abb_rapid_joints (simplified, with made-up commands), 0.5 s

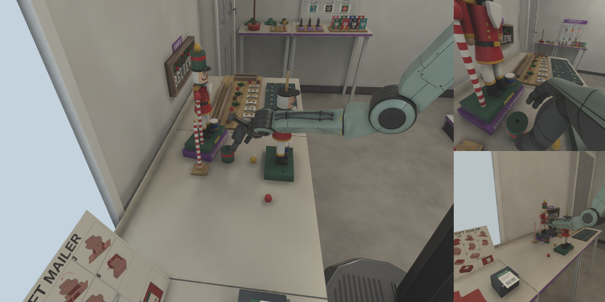R joints 12 19 59 -42 -51 109, 684 -234 83, 49 -2 -87, -3 -100 0, 71, tips 19 11 149, 31 101 150, 8 102 150, -13 49 80. Torso joints 841. Base. Camera 500 655 739, 19 -77 -61, -98 -21 -3
MoveAbsJ [12.5,18.5,59.2,-42.4,-50.7,109.2], v10, fine, tool0;
g_MoveTo 71.3;
Set_thumb [19.3,11.1,148.6];
Set_index [30.5,101.4,150.1];
Set_middle [7.9,101.7,149.6];
Set_ring [-13.4,48.6,79.8];
Set_torso [840.8];
Set_base [0.0,0.0,0.0];

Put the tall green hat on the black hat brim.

MoveAbsJ [11.9,19.7,56.1,-44.2,-49.7,112.4], v30, fine, tool0;
Set_thumb [19.1,10.6,148.6];
Set_index [30.5,101.0,150.1];
Set_middle [7.9,101.1,149.6];
Set_ring [-13.4,48.8,80.0];
Set_base [0.1,0.0,0.0];
